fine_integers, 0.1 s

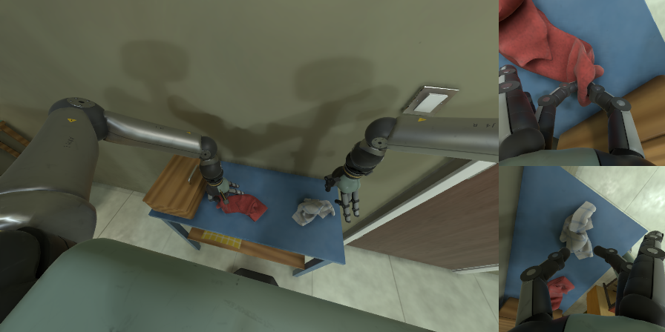R 505 -224 157, 0 0 -100, -82 -57 0, 36, tips 0 -28 145, 23 95 135, 0 26 146, -23 102 130. L 442 223 46, 2 -2 -100, -64 77 -2, 1, tips 0 11 145, 23 -96 135, 0 -7 146, -23 -91 139. Base. Camera 129 18 728, 60 14 -79, 23 -97 0
50484,-22394,15694,-27796,14639,-9,3597,0,-2763,14491,2303,9550,13522,0,2604,14628,-2303,10175,13002,44179,22309,4560,-10628,29467,-350,58,0,1092,14520,2303,-9584,13500,0,-736,14597,-2303,-9078,13884,0,0,0

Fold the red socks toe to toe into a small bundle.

50459,-22427,15689,-27793,14639,-13,3641,0,-2810,14485,2303,9951,13160,0,2616,14622,-2303,10286,12932,44837,20418,6560,-9394,29889,-218,0,0,-1466,13068,2303,-8942,13944,0,2731,12331,-2303,-8995,13969,-8,-16,-1
